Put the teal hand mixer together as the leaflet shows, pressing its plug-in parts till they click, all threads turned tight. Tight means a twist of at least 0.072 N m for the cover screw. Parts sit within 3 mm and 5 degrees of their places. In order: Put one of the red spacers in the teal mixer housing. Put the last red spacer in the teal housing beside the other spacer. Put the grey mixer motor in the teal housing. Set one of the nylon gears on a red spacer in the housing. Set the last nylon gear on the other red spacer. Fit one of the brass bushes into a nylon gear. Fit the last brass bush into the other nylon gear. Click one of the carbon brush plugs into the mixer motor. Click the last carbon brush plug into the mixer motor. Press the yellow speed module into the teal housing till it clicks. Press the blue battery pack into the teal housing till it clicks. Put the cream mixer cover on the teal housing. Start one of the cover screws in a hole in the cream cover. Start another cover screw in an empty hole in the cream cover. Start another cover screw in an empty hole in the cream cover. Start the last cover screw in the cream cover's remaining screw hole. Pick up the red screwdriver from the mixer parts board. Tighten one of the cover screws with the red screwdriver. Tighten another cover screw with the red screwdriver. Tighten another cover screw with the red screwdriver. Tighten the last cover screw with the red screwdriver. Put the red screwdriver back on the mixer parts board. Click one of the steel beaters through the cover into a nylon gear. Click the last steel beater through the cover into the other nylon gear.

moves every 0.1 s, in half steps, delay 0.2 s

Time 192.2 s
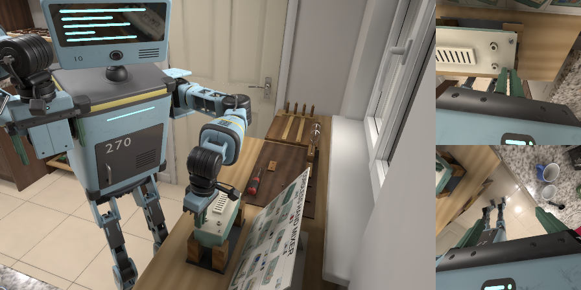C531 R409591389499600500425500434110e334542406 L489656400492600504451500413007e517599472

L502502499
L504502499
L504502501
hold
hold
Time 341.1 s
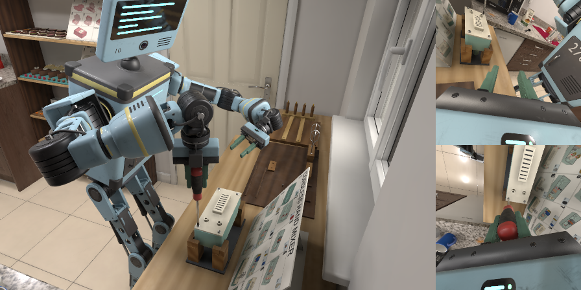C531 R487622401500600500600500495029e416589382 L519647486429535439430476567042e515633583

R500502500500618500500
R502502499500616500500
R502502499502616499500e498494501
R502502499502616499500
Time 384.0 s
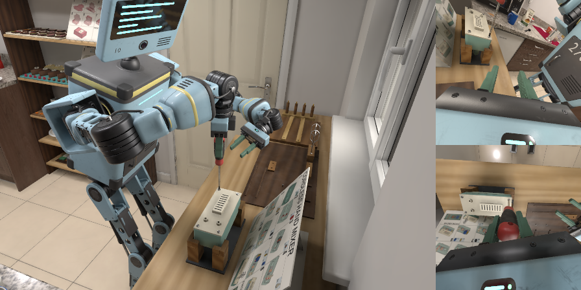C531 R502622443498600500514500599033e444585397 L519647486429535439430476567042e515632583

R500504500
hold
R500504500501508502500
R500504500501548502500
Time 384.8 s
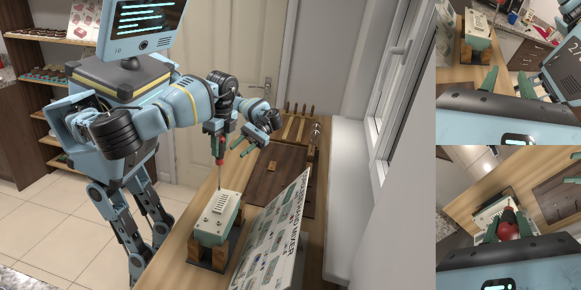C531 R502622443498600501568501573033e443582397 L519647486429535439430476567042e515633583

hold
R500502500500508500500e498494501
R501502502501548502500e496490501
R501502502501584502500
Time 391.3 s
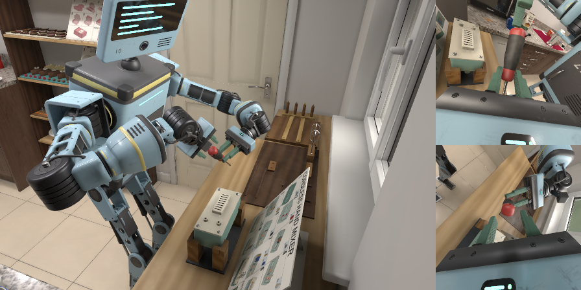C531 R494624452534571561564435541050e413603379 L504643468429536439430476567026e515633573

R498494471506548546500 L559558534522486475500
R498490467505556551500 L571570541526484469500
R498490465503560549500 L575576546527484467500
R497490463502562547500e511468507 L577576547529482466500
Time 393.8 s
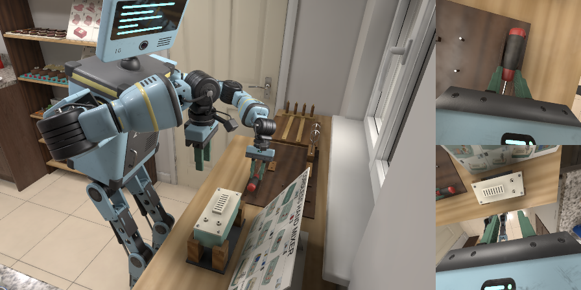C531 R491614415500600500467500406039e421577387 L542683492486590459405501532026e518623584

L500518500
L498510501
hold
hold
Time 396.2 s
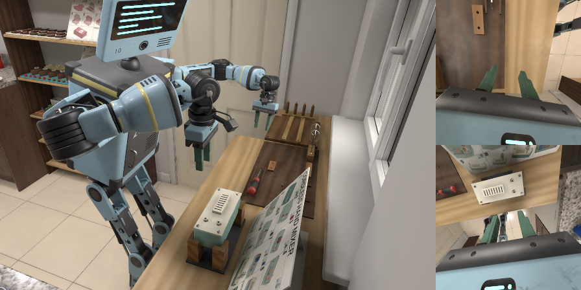C531 R491615415500600500467501406039e421577387 L555659565489597480414500551046e505608626

L522472614511510495500
L522472614509510495500
L522474614509508495500e478484523
L524474614508508493500
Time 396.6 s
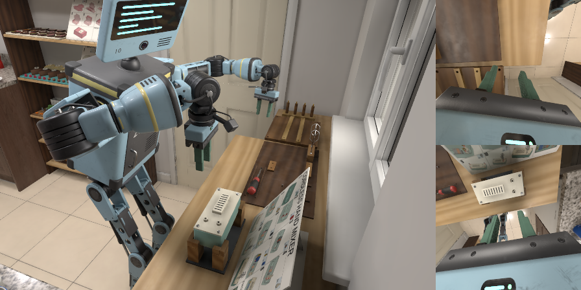C531 R491615415500600500467501406039e421577387 L560653590492599488418500557046e499606634

L524474614508510493500
L523476616509510495500
L524476612508508493500
L522480606508508493500
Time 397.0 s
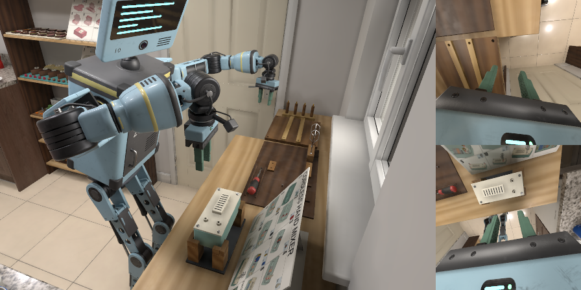C531 R491615415500600500467500406039e421577387 L564648612495600493421500561046e494603639

L518488585506506494500
L514494559505504496500
L507498529
L502500508
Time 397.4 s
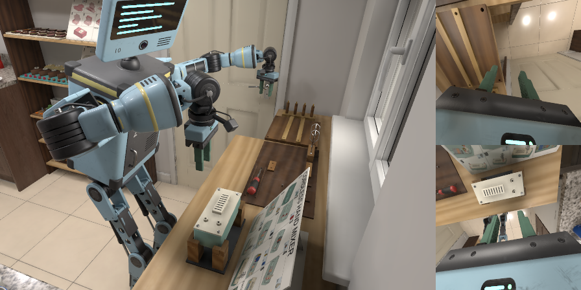C531 R491615415500600500467500406039e421577387 L569644636499600498425501566046e493602639

L502500499502500499500
hold
B501500499
B505497491
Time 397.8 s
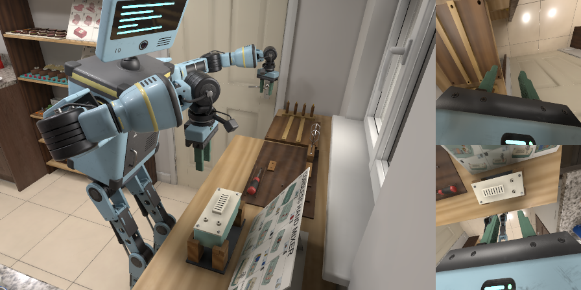C531 R491615415500600500467500406039e421577387 L570643639500600500426500567046e494602639

B512491476
B519485459
B526481446
B531477437
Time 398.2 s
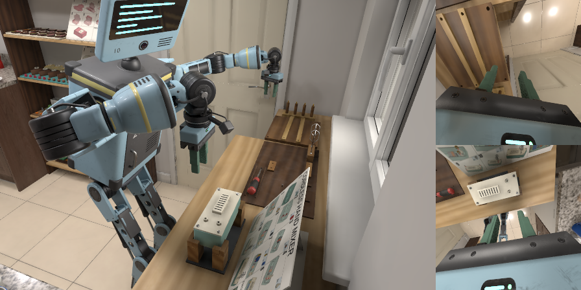C531 R488614409500600500462500407039e418577384 L577644629500600499429500570046e499602634

B532476433
L498500501 B531476435
B529478441
B524482451
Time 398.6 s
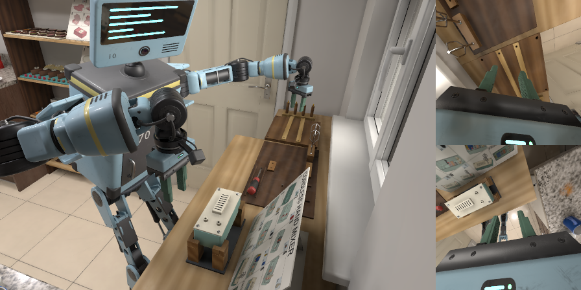C531 R474615380500600500445500416039e401577371 L604644578500600500444500583046e526602601

B516488465
B508494482
hold
hold
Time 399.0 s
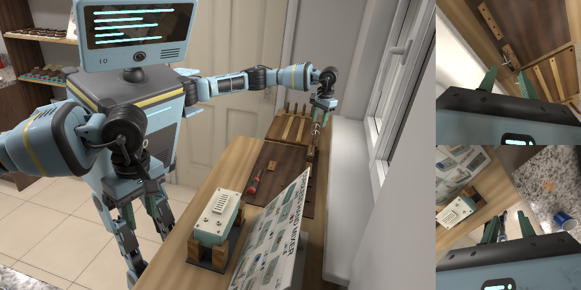C531 R460615361500600501435501424039e385577363 L615644541499600501455499589046e544602571

hold
hold
hold
hold
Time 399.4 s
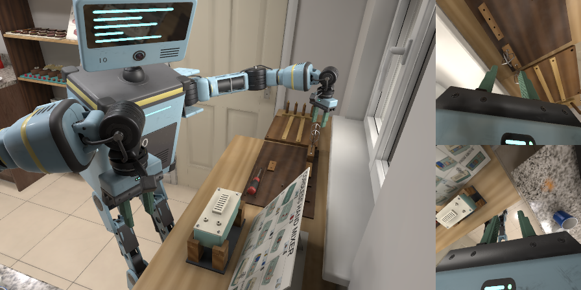C531 R460614363500600500435500424039e384577362 L615644543500600500455500589046e544602570

hold
hold
hold
L499504498
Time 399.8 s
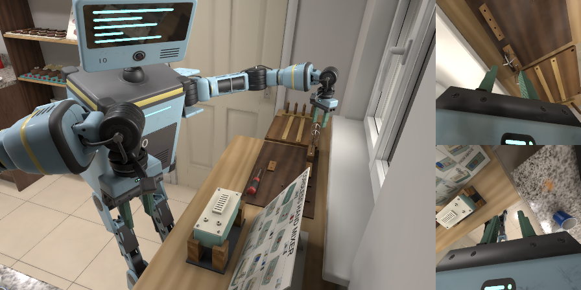C531 R460615362500600500434500424039e384577362 L615643542500600500455500589046e544602570

L489526493
L482552489500502500500
L488558493
L497554497
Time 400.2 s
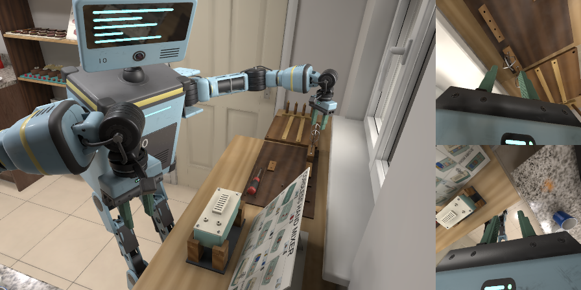C531 R460615362500600500434500424039e384577362 L614646541500600500455500589046e544602571

L500546500
L500542500
L500534500
L500528500
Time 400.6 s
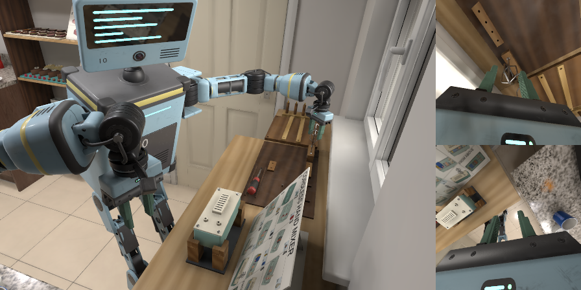C531 R460615362500600500434500424039e384577362 L613659540500600500456500590046e543606573

L500516500
hold
L500500500
L500500500500500500460
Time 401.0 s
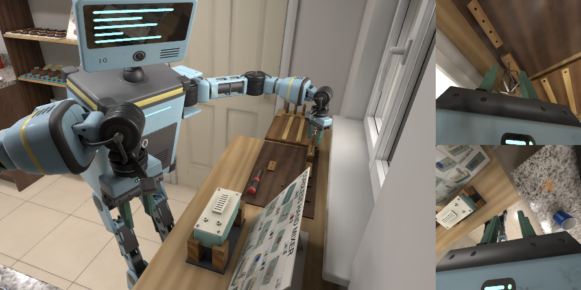C531 R460615362500600500434500424039e384577362 L613664540500600500456500590046e543608573

L500500500500500500460
L500500500500500500460
L500500500500500500469
hold
hold
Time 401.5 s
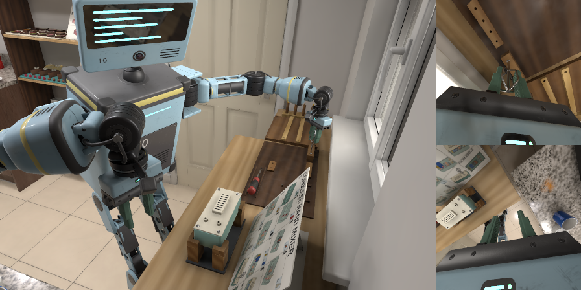C531 R460615362500600500434500424039e384577362 L613664540500600500456500590024e543608573

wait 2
L500482500
L500462500
L499438498
L497426497500500500500
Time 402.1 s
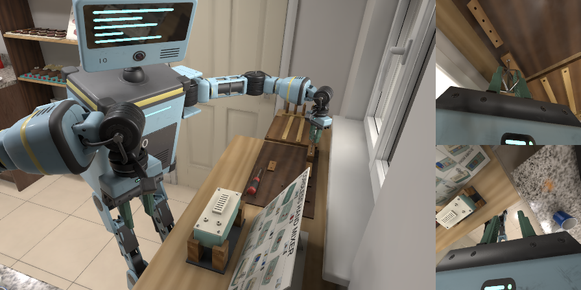C531 R460615362500600500434500424039e384577362 L613663540500600500456500590024e543607573

L491434490
L481454479
L463470453
L443476430
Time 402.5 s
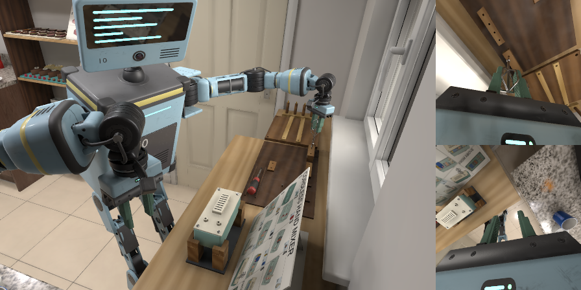C531 R460615362500600500434500424039e384577362 L612650540500600500456500590024e543604573

L430478415
L426480410e501490496
L426482408
L426482408500502500500
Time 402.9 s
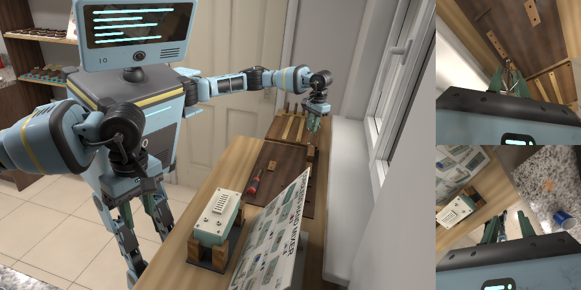C531 R460615362500600500434500424039e384577362 L601642525501600500456500590024e543603574

L424484408
L423484406
L425484406
L425484406e517484447
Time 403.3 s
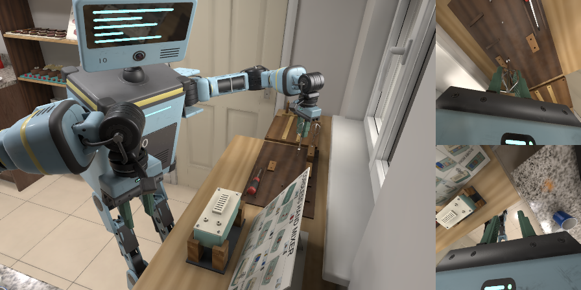C531 R460615362500600500434500424039e384577362 L584638505501600501457500590024e545601569

L424484408499502502500
L424484408
L424486408
L426486408
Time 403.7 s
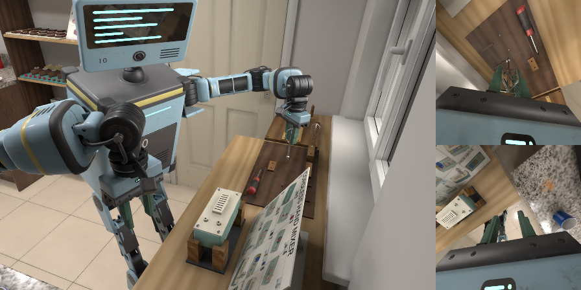C531 R460615362500600500434500424039e384577362 L568635485500600500457500590024e549599557

L426486408e505480415
L426486408
L424486408
L424486408
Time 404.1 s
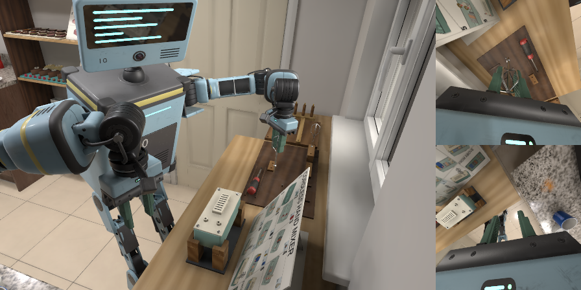C531 R460615362500600500434500424039e384577362 L554632467500600500457500590024e551595539

L426486410499502498500
L426486410
L424488408e464478402
L423488406
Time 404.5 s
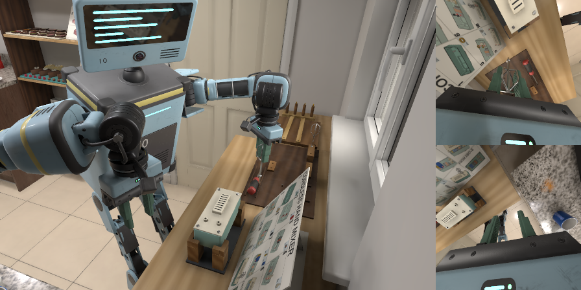C531 R460615362500600500434500424039e384577362 L537629447500600501458499591024e549592518

L424488408
L426492408
L426490410
L430492415498502501500
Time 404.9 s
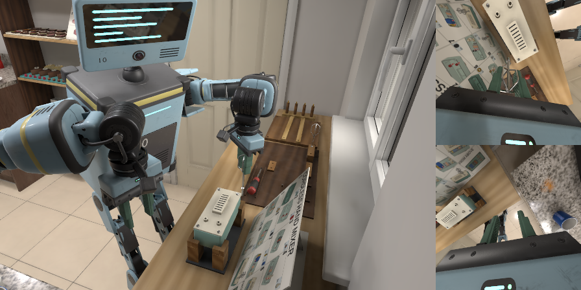C531 R460614362500600500434500424039e384577362 L521626426500600501458499591024e540588496

L444498433
L463502455
L482502476
L496500493
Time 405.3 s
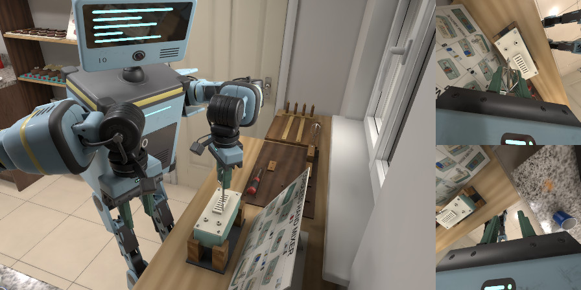C531 R460615362500600500434500424039e384577362 L504625406500600501459499591024e526586478

hold
hold
L505498503
L509498503500498500500
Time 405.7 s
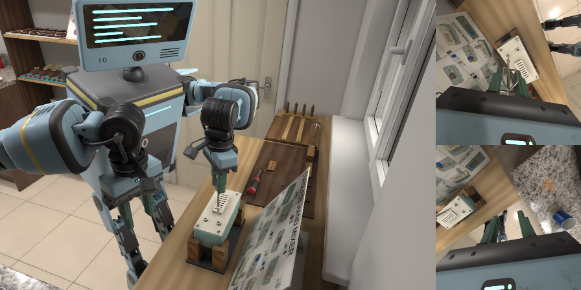C531 R460615362500600500435500424039e384577362 L502625403500600500459500591024e523586475

hold
L504500501
hold
L500500500
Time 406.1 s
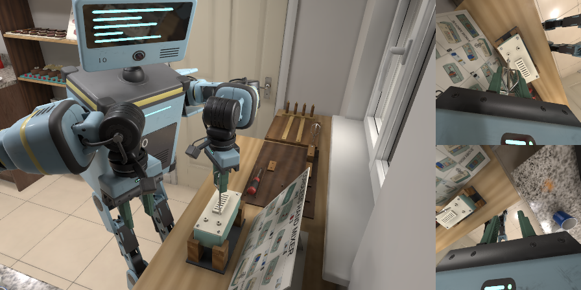C531 R460615362500600500434500424039e384577362 L503625403500600500458500591024e524586476

L498502501
L496518499
L493532498
L495530497
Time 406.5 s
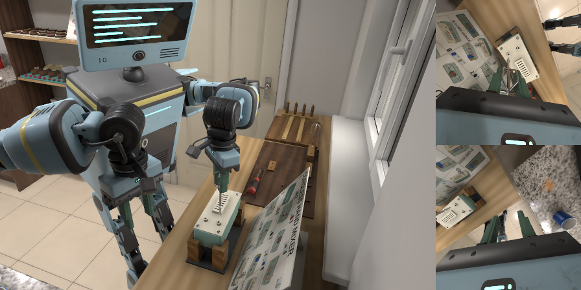C531 R460615362500600500434500424039e384577362 L503625403500600500458500591024e524586476

L498520499
L500516500
L501516502
hold
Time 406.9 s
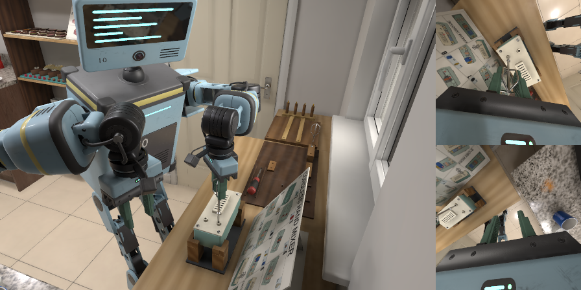C531 R460615362500600500434500424039e384577362 L502631403500600500458500591024e524589476

hold
hold
hold
L500514500
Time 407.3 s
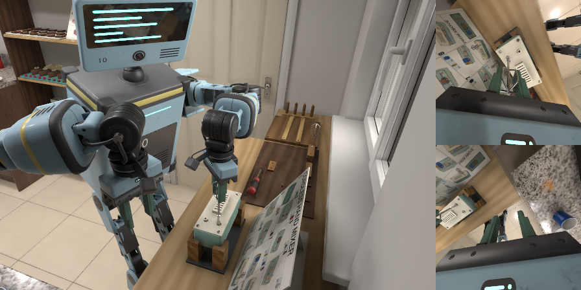C531 R460615362500600500434500424039e384577362 L502633403500600500458500591024e525590476

L500528500
L500530500
L500530500
L500530500
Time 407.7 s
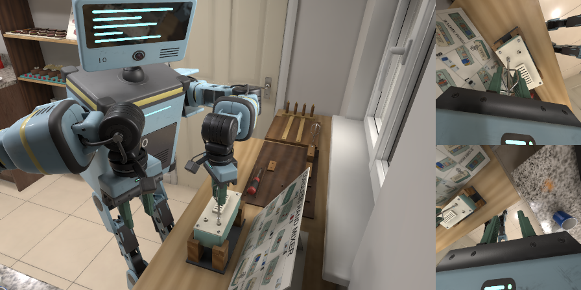C531 R460615362500600500434500424039e384576362 L502636403500600500458500591024e525592476

L500532500
hold
hold
hold
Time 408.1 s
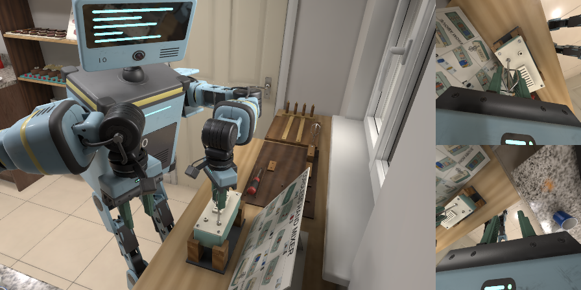C531 R460615362500600500434500424039e384577362 L502639403500600499458501591024e526594476

L500508500
L500502500
L500496500
L500490500
L498488501
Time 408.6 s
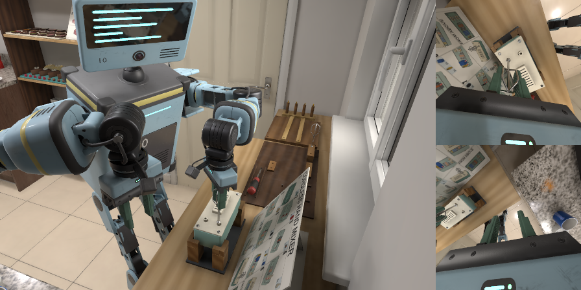C531 R460615362500600500434500424039e384577362 L502639403500600500458500591024e526594476

hold
hold
L500496500500500500500
L500498500
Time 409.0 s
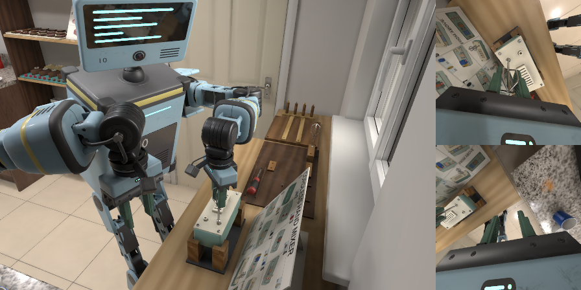C531 R460614362500600500435500424039e384577362 L502638403500600500458500591024e526593476

L500502500
L500506500500500500512
L500506500
hold
hold
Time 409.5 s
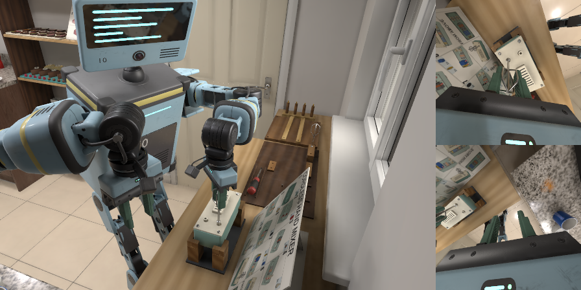C531 R460614362500600500434500424039e384576362 L502638403500600500458500591033e526593476

L500498500
L500482500
L500462500
L498436501
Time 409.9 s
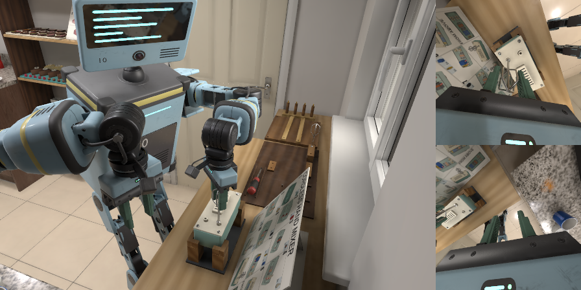C531 R460615362500600500434500424039e384577362 L502638403500600500458500591036e526593476

L501418502
L513424515
L527442534500500500510e518458532
L550464562e544458562
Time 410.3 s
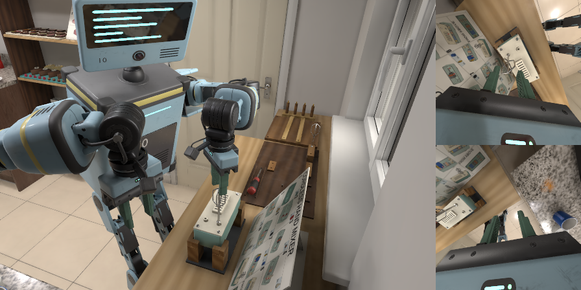C531 R460615362500600500434500424039e384577362 L503623403500600500458500591036e523587476

L568478584e560466586
L573490595e565486595
L574500599e563502598
L575506596502498501500
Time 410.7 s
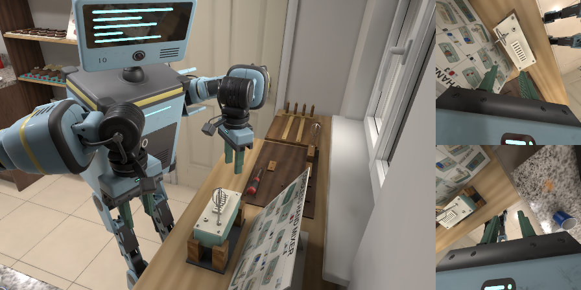C531 R460614362501600500435501424039e384577362 L514616418501600499458501591046e532578488

L575508596
L575508596
L576514598
L575516596
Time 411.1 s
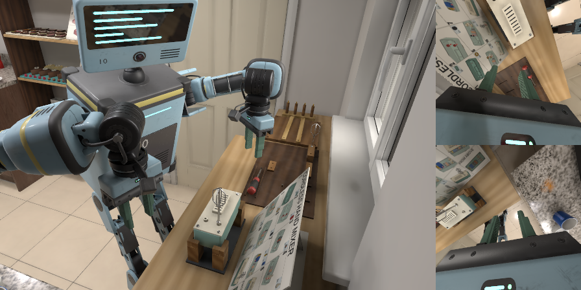C531 R460614362501600500435501424039e384577362 L530617439500600500458500591046e544580510

L573516595e515518598
L573516595e507514598
L573516595e503522591
L575518594e499528586
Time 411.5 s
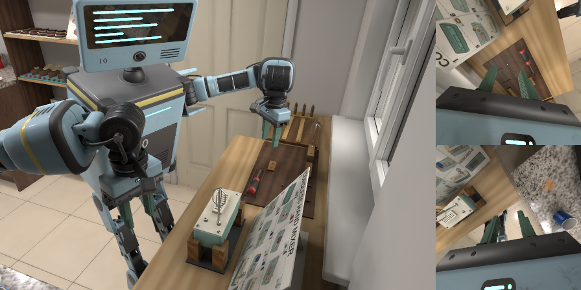C531 R460615362500600500434501424039e384577362 L546620461500600500458500591046e549585532

L575520594500498500500e494526581
L575520596e489524579
L573520595e485524574
L573522595e484522563
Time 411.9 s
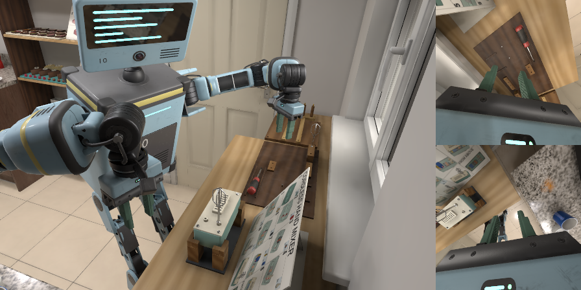C531 R460615362500600500434501424039e384577362 L563625482500600499457501590046e549591552

L573520595e482518558
L573522595
L573524595
L572522593
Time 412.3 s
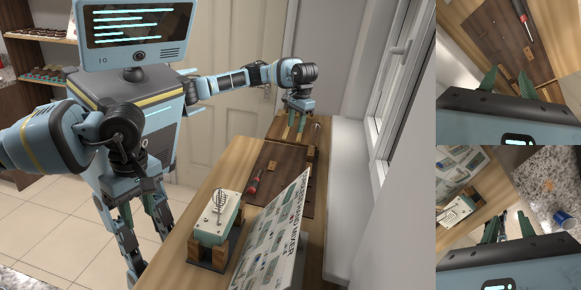C531 R460615362500600500434501424039e384577362 L576628500500600499457501590046e545595567

L574524592502498499500
L575524594
L572526593
L572526593
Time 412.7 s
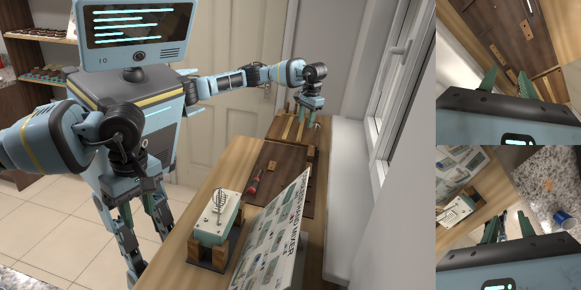C531 R460615362500600500434501424039e384577362 L594634524500600500456500590046e542599575

L572526593
L574528590e509494483
L569528583
L553522565
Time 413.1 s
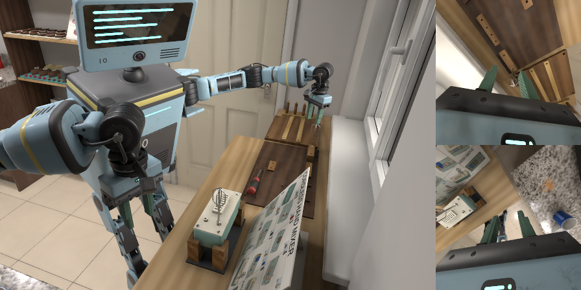C531 R460615362500600500434500424039e384577362 L610640545500600500456500590046e541601577

L537522545
L521510521
L507502504
L501500498
